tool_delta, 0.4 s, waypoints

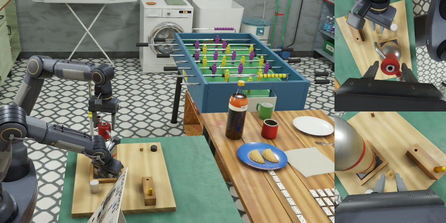R -167 944 1254, 23 87 43, 88 0 -47, 28. L -220 777 1367, 0 100 0, -99 0 16, 64. Base. Camera 1041, 2 46 89, 100 -5 0

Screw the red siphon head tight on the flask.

R500500500 L500500514500500500500 B500500500
